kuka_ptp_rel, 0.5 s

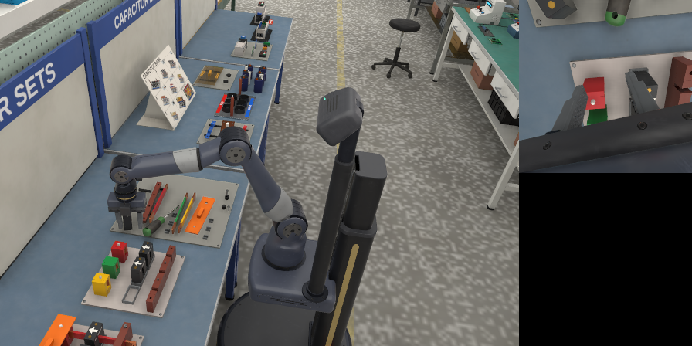R joints -16 39 59 -1 83 95, 571 146 920, -1 -2 -100, -98 -20 1, 52. Torso joints 361. Base. Camera 87 1188 1945, 6 -81 -58, -99 -13 8

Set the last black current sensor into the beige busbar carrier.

PTP_REL {A1 0.94, A2 2.93, A3 -2.67, A4 -18.65, A5 -0.68, A6 -5.49}
